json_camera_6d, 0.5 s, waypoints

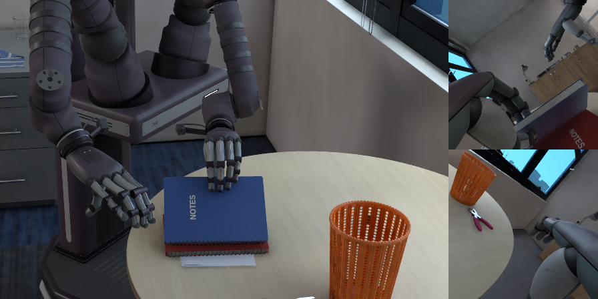R -190 134 1358, 21 96 20, 68 0 -73, 114, tips 15 -48 120, 21 133 124, 4 134 124, -13 134 119, -31 134 100. L -20 80 1572, 1 94 -34, -5 34 94, 9, tips 15 -29 139, 21 -53 140, 5 -53 140, -12 -52 135, -27 -53 121. Camera 1589, 4 -90 -43
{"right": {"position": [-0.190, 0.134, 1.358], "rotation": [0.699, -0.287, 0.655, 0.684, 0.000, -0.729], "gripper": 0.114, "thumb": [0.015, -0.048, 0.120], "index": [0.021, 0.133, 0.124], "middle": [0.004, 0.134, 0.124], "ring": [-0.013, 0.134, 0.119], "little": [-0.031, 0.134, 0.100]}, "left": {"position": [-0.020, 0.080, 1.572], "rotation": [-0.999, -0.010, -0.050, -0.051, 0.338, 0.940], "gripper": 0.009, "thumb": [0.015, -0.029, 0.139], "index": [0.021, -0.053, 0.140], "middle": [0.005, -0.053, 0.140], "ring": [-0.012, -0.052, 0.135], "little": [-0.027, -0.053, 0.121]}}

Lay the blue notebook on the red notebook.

{"right": {"position": [-0.191, 0.134, 1.358], "rotation": [0.699, -0.287, 0.655, 0.684, 0.000, -0.729], "gripper": 0.114, "thumb": [0.015, -0.049, 0.119], "index": [0.021, 0.132, 0.123], "middle": [0.004, 0.133, 0.124], "ring": [-0.013, 0.134, 0.119], "little": [-0.031, 0.134, 0.100]}, "left": {"position": [-0.025, 0.102, 1.599], "rotation": [-0.998, -0.014, -0.053, -0.055, 0.210, 0.976], "gripper": 0.029, "thumb": [0.016, -0.016, 0.139], "index": [0.022, -0.070, 0.141], "middle": [0.005, -0.068, 0.141], "ring": [-0.012, -0.070, 0.135], "little": [-0.027, -0.072, 0.121]}}
